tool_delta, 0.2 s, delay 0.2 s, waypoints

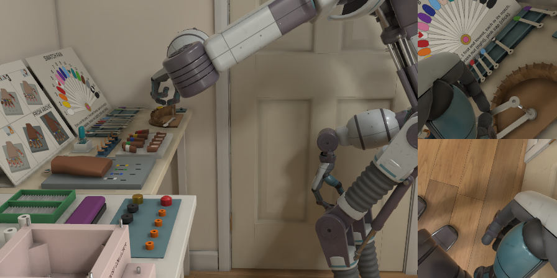R 483 758 1664, 58 77 -25, -72 63 29, 37, tips 21 29 153, 30 87 155, 6 87 154. L -163 351 1642, -5 99 -14, 97 2 -24, 0, tips 24 -45 134, 27 -69 136, 9 -54 86. Base. Camera 1204, -1 28 96, 100 2 0

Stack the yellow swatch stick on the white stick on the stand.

R500500500500500500499t500499500i500500499m500499500 L502502501500501501500t500498499i500502499m500500500 B500500500
